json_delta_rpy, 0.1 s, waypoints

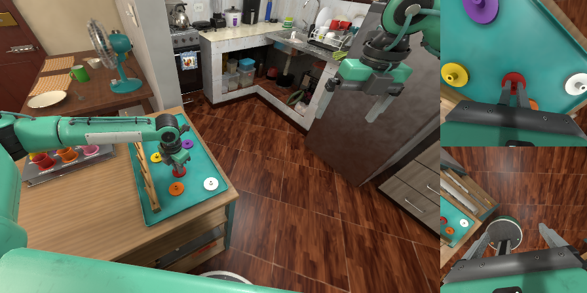R 521 -248 325, 0 0 -100, 0 -100 0, 110. L 515 225 25, 0 1 -100, -46 -89 -1, 13. Base. Camera 134 10 579, 68 9 -72, 13 -99 0

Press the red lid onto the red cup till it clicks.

{"right": {"position": {"x": 0.2, "y": 0.5, "z": 0.2}}, "left": {"position": {"x": 0.0, "y": 0.0, "z": 4.0}, "rotation": {"roll": 0.3, "pitch": 0.0, "yaw": 0.1}, "grip": 0.00}, "base": {"forward": 0.0, "left": -0.5, "turn_left": 0.0}}
